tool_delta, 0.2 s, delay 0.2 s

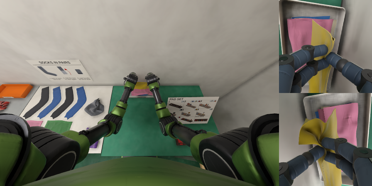R 97 755 589, 0 96 26, -4 26 -96, 0, tips 0 -10 142, 12 3 145, -12 3 144. L -60 755 593, 0 96 26, -3 -26 96, 0, tips 0 10 143, 12 -5 144, -12 0 145. Base. Head 0 58. Camera 1729, 0 85 53, 100 0 0

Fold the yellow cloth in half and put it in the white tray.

R498442534507500500500t500514493i500485493m500488494 L500555534493500500500t500484492i500508496m500515491 B500500500
